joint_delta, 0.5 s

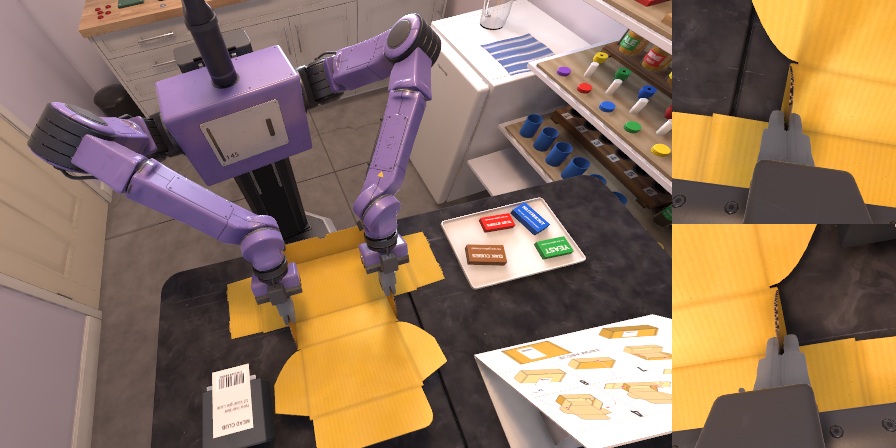R joints 137 6 37 100 -62 -50 99, 574 -69 69, 49 -7 -87, -15 -99 0, 3. L joints 133 29 37 101 -70 -46 66, 610 162 69, 50 -7 -87, -15 -99 0, 3. Torso joints 732. Base. Camera 802 0 760, -50 15 -85, 40 91 -7

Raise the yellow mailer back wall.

R510495504546525504513502 L522514475558512497510502 T499 B500500500
